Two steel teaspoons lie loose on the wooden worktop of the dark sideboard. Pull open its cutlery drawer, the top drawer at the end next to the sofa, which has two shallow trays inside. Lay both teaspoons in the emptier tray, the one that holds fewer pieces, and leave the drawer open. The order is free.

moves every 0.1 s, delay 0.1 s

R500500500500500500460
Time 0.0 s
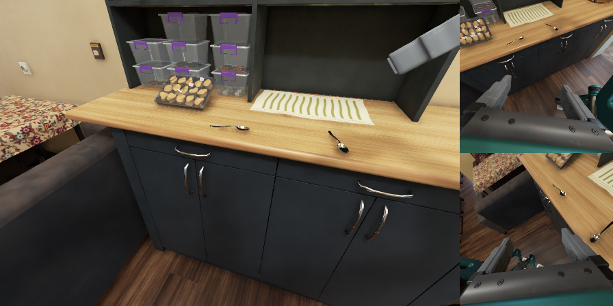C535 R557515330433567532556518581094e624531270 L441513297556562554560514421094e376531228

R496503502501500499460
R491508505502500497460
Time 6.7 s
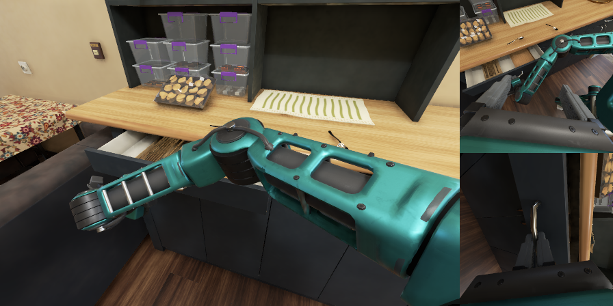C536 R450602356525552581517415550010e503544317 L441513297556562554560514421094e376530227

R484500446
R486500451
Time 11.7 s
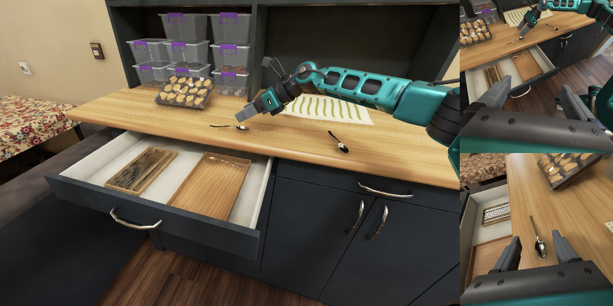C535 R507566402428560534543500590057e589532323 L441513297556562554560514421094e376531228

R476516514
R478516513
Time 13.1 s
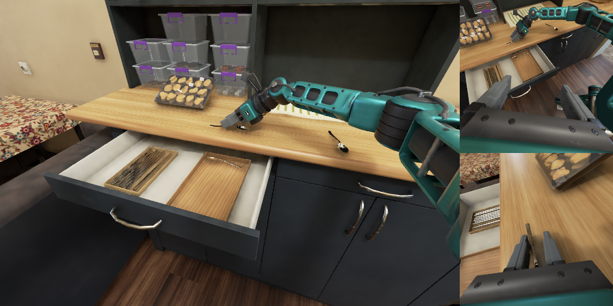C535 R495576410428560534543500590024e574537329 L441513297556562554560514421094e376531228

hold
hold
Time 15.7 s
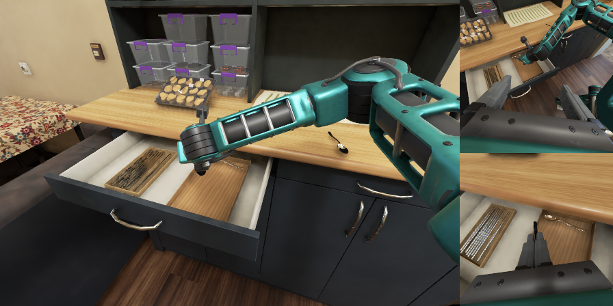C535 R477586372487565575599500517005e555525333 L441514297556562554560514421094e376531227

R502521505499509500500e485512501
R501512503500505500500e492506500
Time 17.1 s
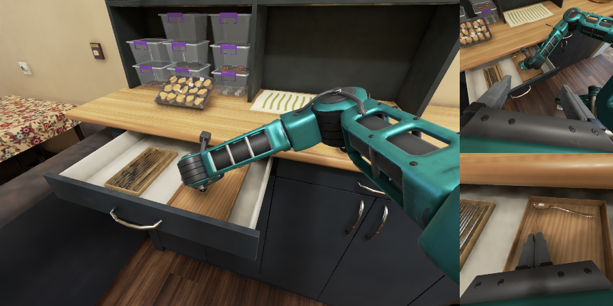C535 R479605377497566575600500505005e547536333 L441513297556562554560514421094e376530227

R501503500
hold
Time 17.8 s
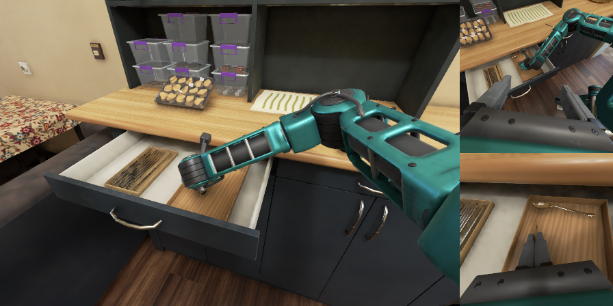C535 R479605377497565576600500505005e547537333 L441513297556562554560514421094e376530227

R500501500
hold
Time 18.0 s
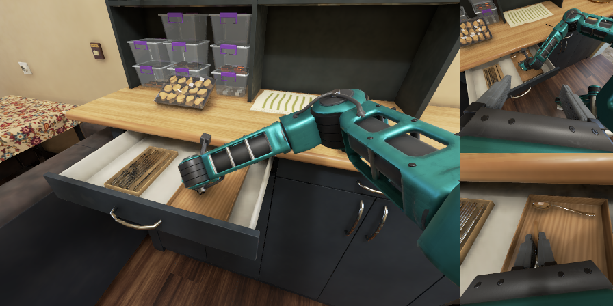C535 R479606377497565576600500505017e547537333 L441513297556562554560514421094e376530227

hold
hold
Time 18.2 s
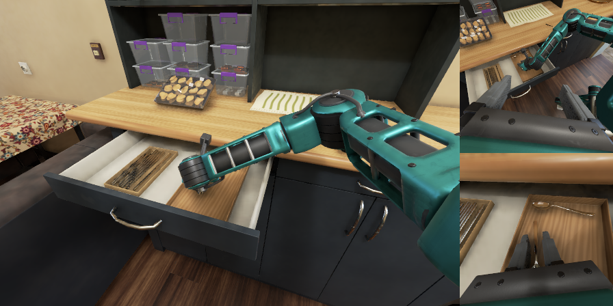C535 R479606377497565576600500505026e547537333 L441513297556562554560514421094e376530227

hold
R500493499
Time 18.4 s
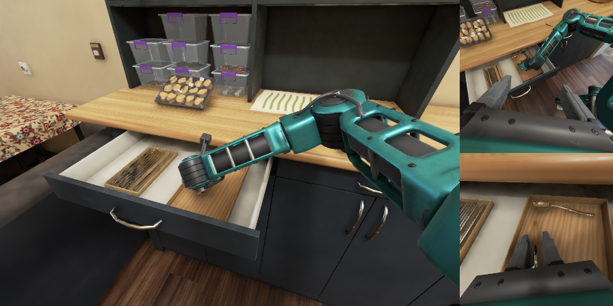C535 R479606377497565576600500505026e547537333 L441513297556562554560514421094e376530227

R500486498500500500524
R504475497e507484501
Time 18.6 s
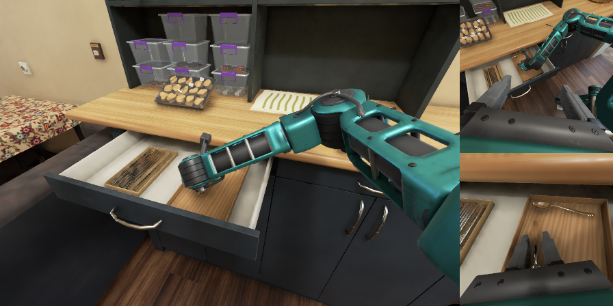C535 R479604377496565576600500505026e547537333 L441513297556562554560514421094e376530227

R510466496500501500500e514478501
R519461495e522477499
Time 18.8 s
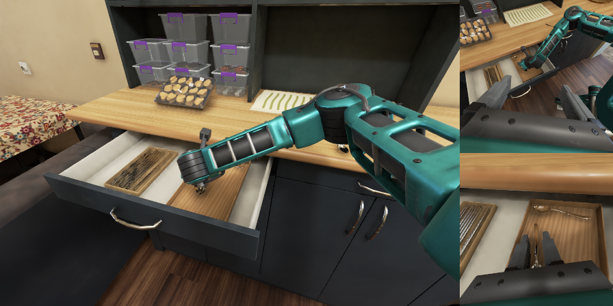C535 R479599376496565576600500505030e549534334 L441513297556562554560514421094e376530227

R526459495500501500500e530478497
R531459495500502500500e535478494
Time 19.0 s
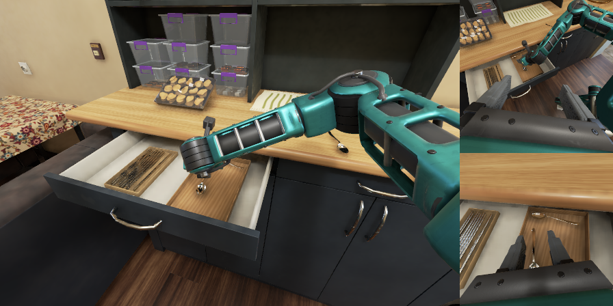C535 R483591375497565576600500504048e554529334 L441514297556562554560514421094e376531227

R534461495
R537468497501502500500
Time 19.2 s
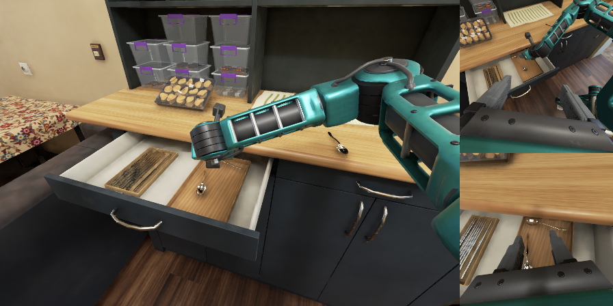C535 R490582374498565576600500503050e561524332 L441514297556562554560514421094e375531227

R542476498
R548486499
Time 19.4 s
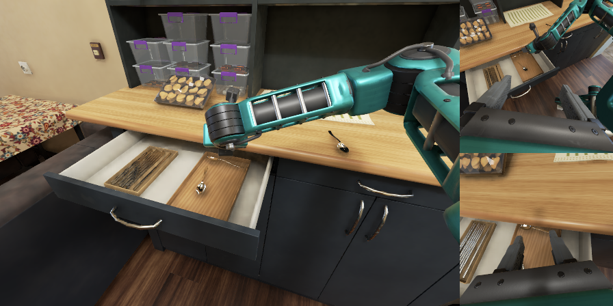C535 R498574373498565576600500502050e571520330 L441513297556562554560514421094e376530227

R551492500500502499500
R552495500e546504473
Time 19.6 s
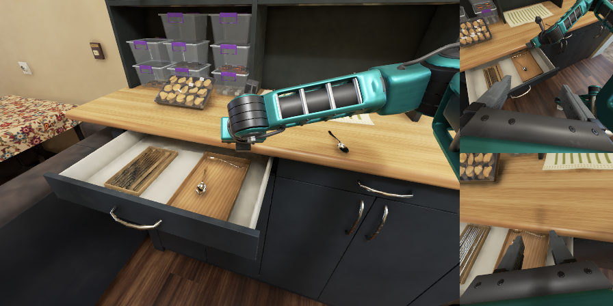C535 R509570373499564576600501501050e581520326 L441513297556562554560514421094e376530227

R553496500501502500500e545507468
R553496500
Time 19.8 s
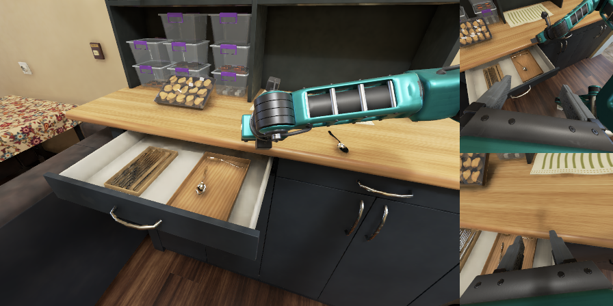C535 R520569373500564577600500500050e592521320 L441513297556562554560514421094e376531227

R553496500501501500500
R553495500501502500500
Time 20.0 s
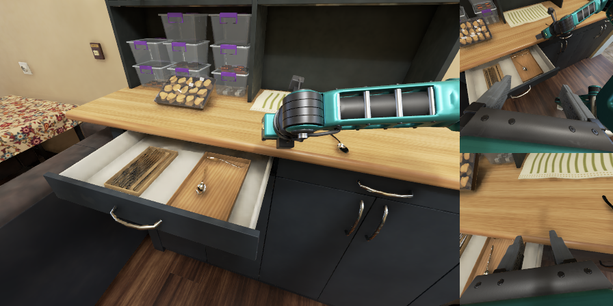C535 R532568373501564577600500499050e602524312 L441513297556562554560514421094e376531227

R552495500
R553496500500502500500
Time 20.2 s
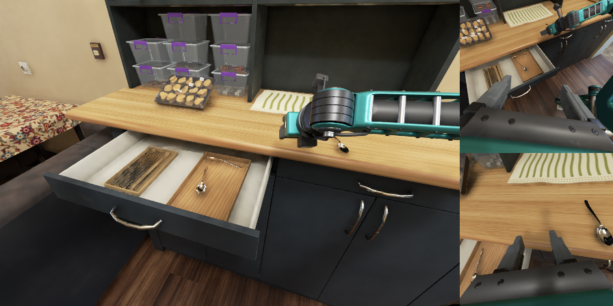C535 R544567373502563577600500498050e611528302 L441513297556562554560514421094e376530227

R553496500
R550496500501501499500e515519459
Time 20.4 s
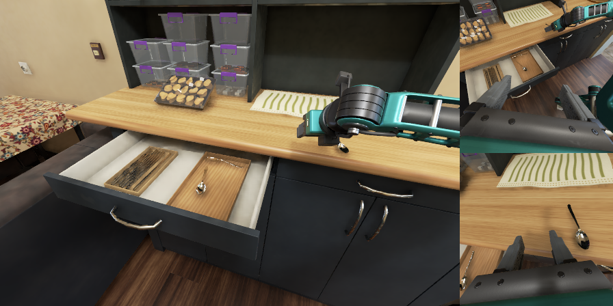C535 R556566373502563577600501496050e617532292 L441513297556562554560514421094e376530227

R546496500501501499500e510518465
R534497500500501500500
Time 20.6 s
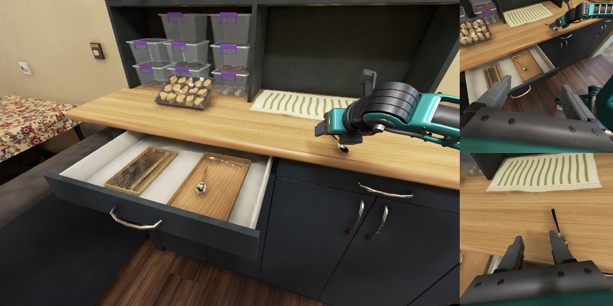C535 R567565373503563578600500496050e621537282 L441513297556562554560514421094e376531227

R522499500500501500500
R510499500
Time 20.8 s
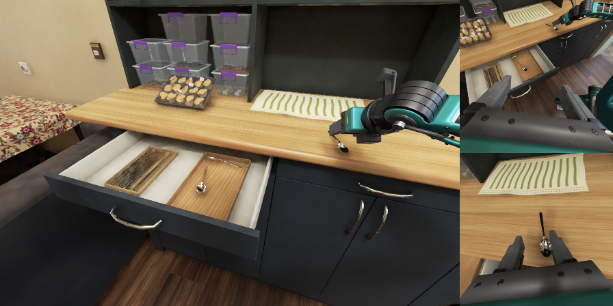C535 R575564373504563578600500495050e622539276 L441513297556562554560514421094e376530228

hold
hold
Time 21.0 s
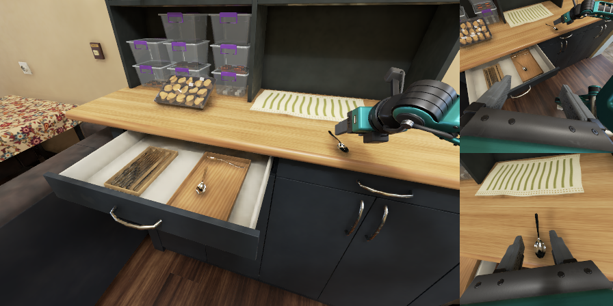C535 R578564373504563578600500495050e623540275 L441513297556562554560514421094e376530228

hold
hold
R500503504500501500480
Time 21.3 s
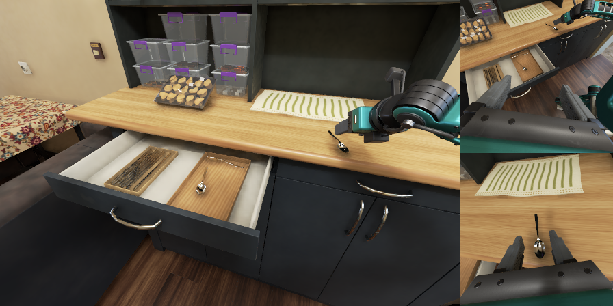C535 R578564373504563578600500495050e623540275 L441513297556562554560514421094e376530227

R501506509
R501511517
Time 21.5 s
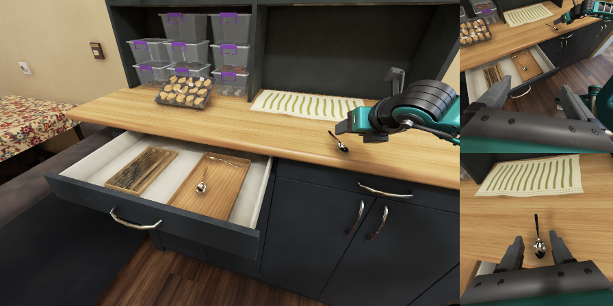C535 R578564374505562578600500494050e622540275 L441513297556562554560514421094e376530228

R501515523
R502516524500501500500
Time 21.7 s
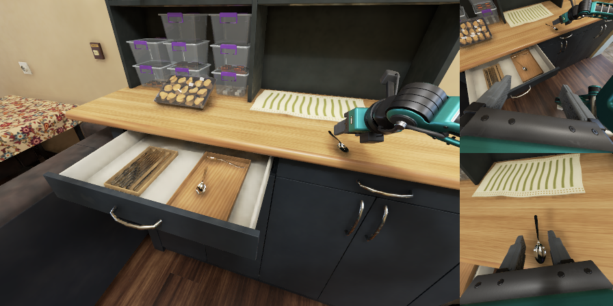C535 R578567377505563578600500494040e622538278 L441513297556562554560514421094e376530228

R502517521
R501515515
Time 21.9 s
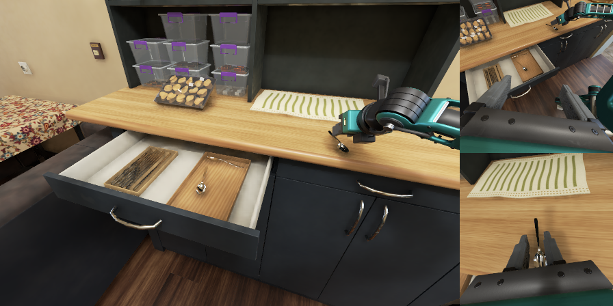C535 R579571383505563578600500493030e621537282 L441513297556562554560514421094e376530227

R501512510
R500508505
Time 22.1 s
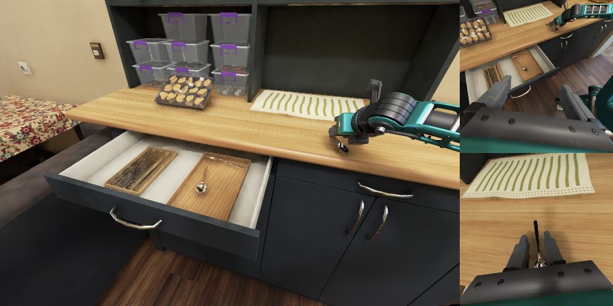C535 R579574387506563578600500493030e620535285 L441513297556562554560514421094e376530227

R500505502
hold
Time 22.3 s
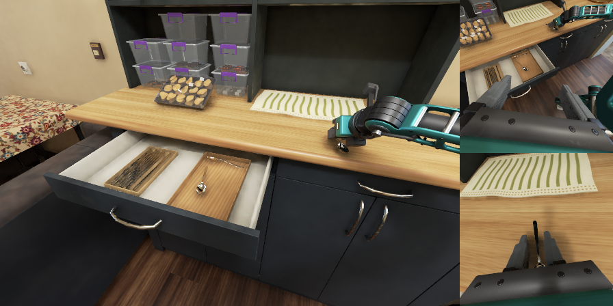C535 R579576388506563578600500493030e619535286 L441513297556562554560514421094e376530227

hold
R500500500500500500470
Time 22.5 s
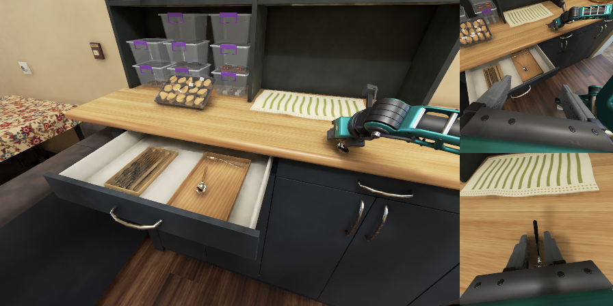C535 R579577388506563578600500493030e619535286 L441513297556562554560514421094e376530227

hold
hold
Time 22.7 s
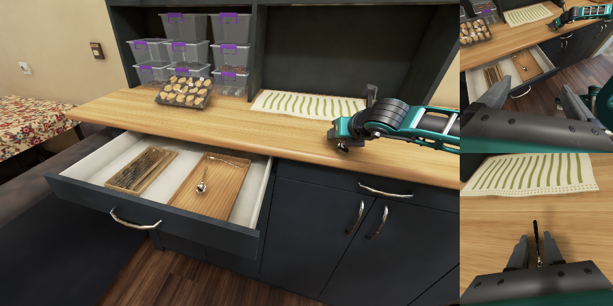C535 R579577388506563578600500493028e619535286 L441513297556562554560514421094e376530227

hold
hold
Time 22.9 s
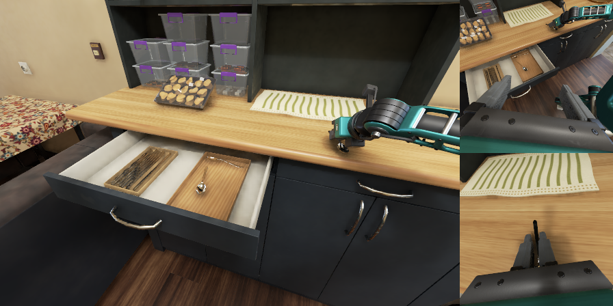C535 R579577388506563578600500493010e619535286 L441513297556562554560514421094e376530227

hold
hold
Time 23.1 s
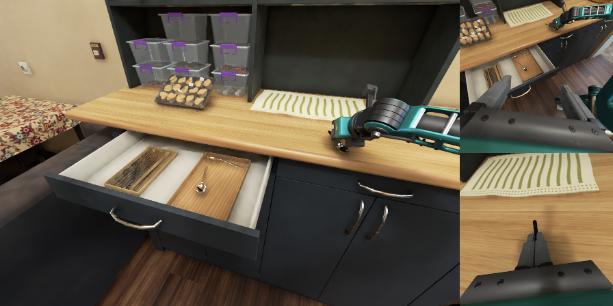C535 R579577388506563578600500493005e619535286 L441513297556562554560514421094e376530227

hold
R500494499
R498488498
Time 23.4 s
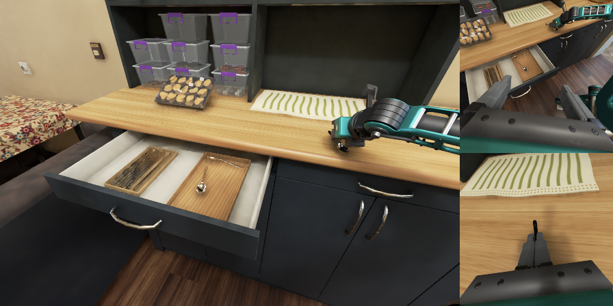C535 R579576388506563578600500493005e619535286 L441513297556562554560514421094e376530227

R492483495
R484481492
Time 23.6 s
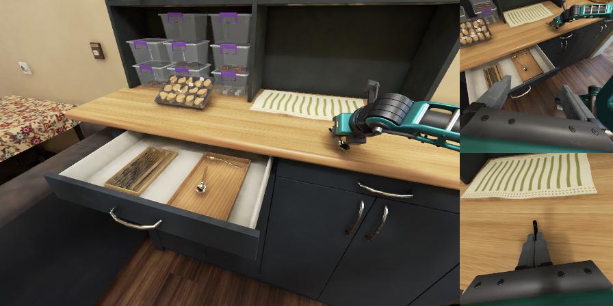C535 R578573387506563578600500493005e619535286 L441513297556562554560514421094e376530227

R472486488500499500500
R461494485
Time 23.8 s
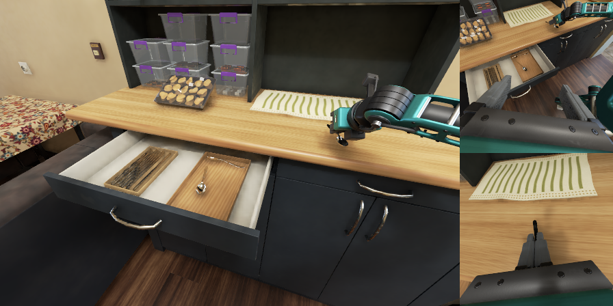C535 R574569385505563578600500493005e619535286 L441513297556562554560514421094e376530228

R455499483499499500500
R453500483499498500500
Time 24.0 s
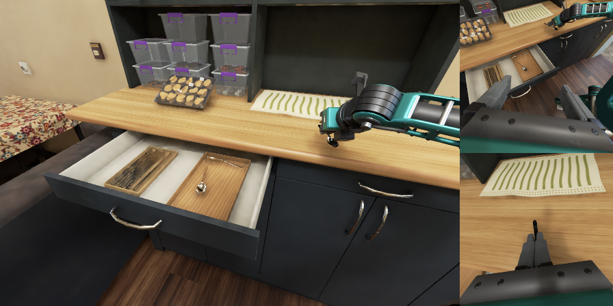C535 R564568381505563578600500494005e618533289 L441513297556562554560514421094e376530228

R452501482499498500500
R452501482
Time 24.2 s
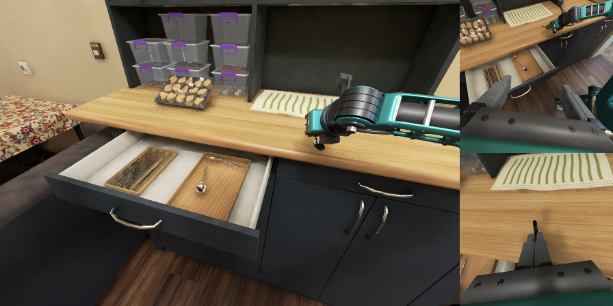C535 R554568377504563577600500495005e615531295 L441513297556562554560514421094e376530228

R452501482499498500500e476484533 Le499500500
R452501482e471481534
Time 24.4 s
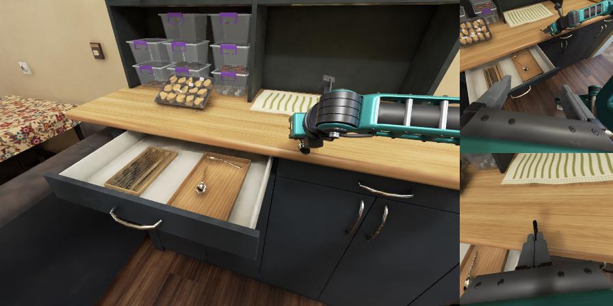C535 R543569373503564577600500496005e611529302 L441513297556563554560514421094e376531227

R452501483500498500500e467481534
R452501483499498500500
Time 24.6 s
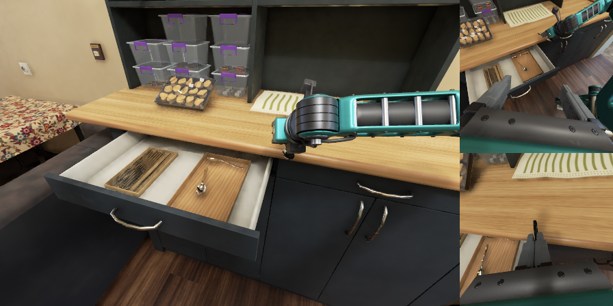C535 R532569369502564577600500498005e604525309 L441513297556562554560514421094e376531228

R452501483
R454503484499498500500
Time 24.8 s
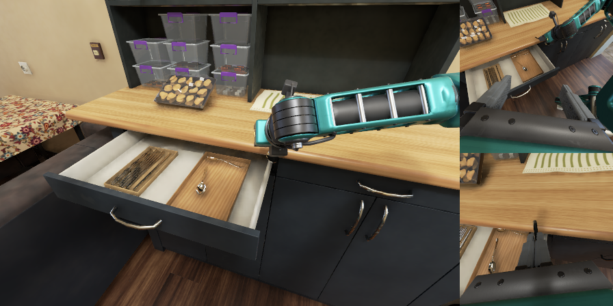C535 R521569365501564577600500499005e596521317 L441513297556562554560514421094e376531228

R458510490
R463519497499498501500
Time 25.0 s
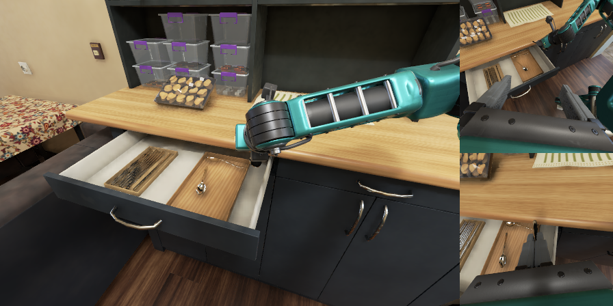C535 R512570362500565576600500500005e586519323 L441513297556562554560514421094e376531228

R470529506e467507515
R475536513500498500500e470510512
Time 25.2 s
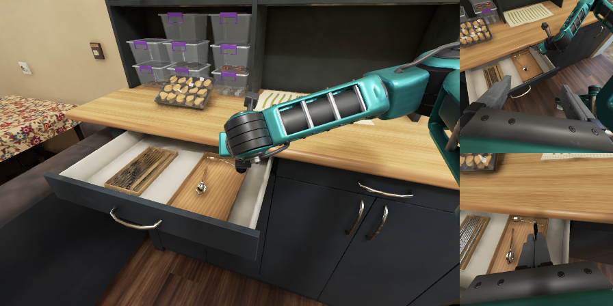C535 R504575362499565576600500501005e577520328 L441513297556563554560514421094e376531228

R478538516500498500500
R482537515499498500500
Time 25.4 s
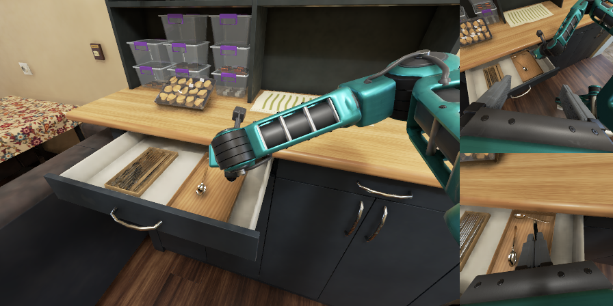C535 R498584365498565576600500502005e570523330 L441514297556563554560514421094e376531228

R487528511
R492517507
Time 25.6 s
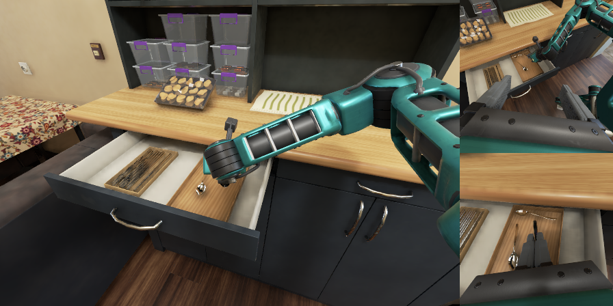C535 R495592368498566575600500503005e565527332 L441514297556563554560514421094e376531228

R497507504500499500500
hold
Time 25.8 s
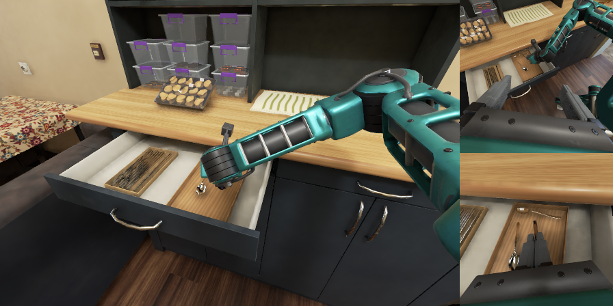C535 R493595369497566575600500504005e562529333 L441514297556562554560514421094e376531228

R501500501
hold
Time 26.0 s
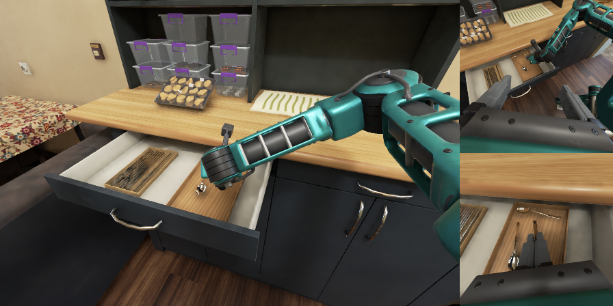C535 R493595370497566575600500504005e562529333 L441514297556562554560514421094e376531228

hold
R501504501
R501509503
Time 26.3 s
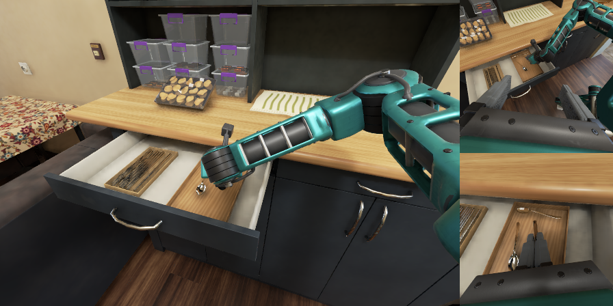C535 R493595370497566575600500504005e562529333 L441514297556562554560514421094e376531228

R501515505
R501519505
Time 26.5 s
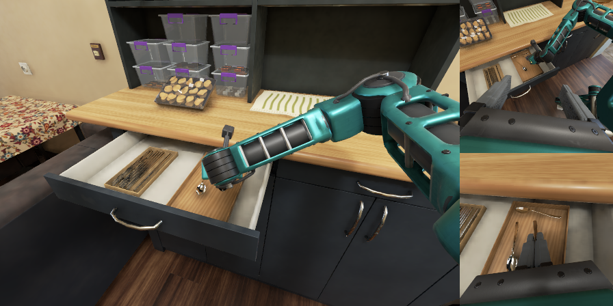C535 R493597370497566575600500504005e562530333 L441514297556562554560514421094e376531228

R502518504
R501516503e498506500
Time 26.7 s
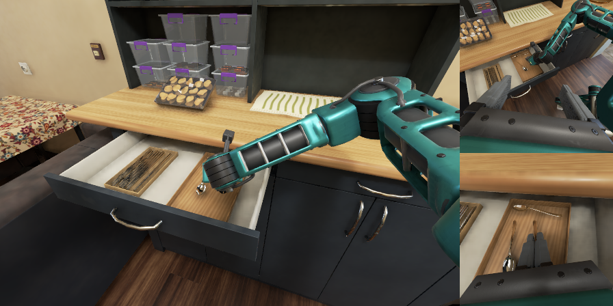C535 R494601372497566575600500504005e561533333 L441514297556562554560514421094e376531228

R500510502e497502501
R500506500 Le499500500
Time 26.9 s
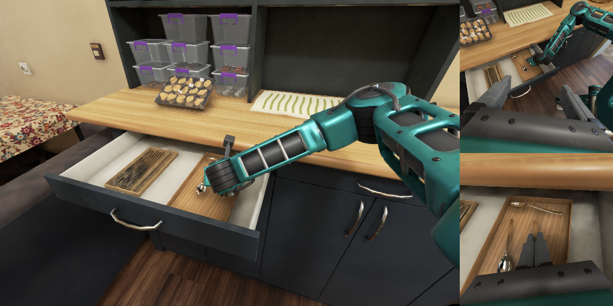C535 R494605372497566575600500504005e561535333 L441514297556563554560514421094e376532227

hold
hold
